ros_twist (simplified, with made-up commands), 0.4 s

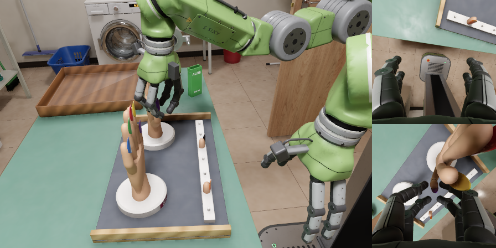R 571 -85 1026, 8 -10 -99, -76 -65 0, 21, tips 18 -18 146, 18 18 146, -18 13 147, -18 -14 146. L 339 167 987, 14 -10 -99, 14 -98 12, 126, tips 18 74 147, 18 -74 147, -18 -74 147, -18 74 147. Base. Camera 543 454 1366, -5 -81 -59, -100 8 -3

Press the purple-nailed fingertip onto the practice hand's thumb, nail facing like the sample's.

right_twist: {linear: {x: -0.007, y: -0.005, z: 0.016}, angular: {x: -0.04, y: -0.06, z: 0.45}}
right_gripper: {position: 0.020}
right_thumb: {thumb_x: 0.000, thumb_y: 0.000, thumb_z: 0.000}
right_index: {index_x: 0.000, index_y: 0.000, index_z: 0.000}
right_middle: {middle_x: 0.000, middle_y: 0.000, middle_z: 0.000}
right_ring: {ring_x: 0.000, ring_y: 0.000, ring_z: 0.000}
left_twist: {linear: {x: 0.000, y: 0.000, z: 0.000}, angular: {x: 0.00, y: 0.00, z: 0.00}}
left_gripper: {position: 0.126}
left_thumb: {thumb_x: 0.000, thumb_y: 0.000, thumb_z: 0.000}
left_index: {index_x: 0.000, index_y: 0.000, index_z: 0.000}
left_middle: {middle_x: 0.000, middle_y: 0.000, middle_z: 0.000}
left_ring: {ring_x: 0.000, ring_y: 0.000, ring_z: 0.000}
cmd_vel: {linear: {x: 0.000, y: 0.000}, angular: {z: 0.000}}
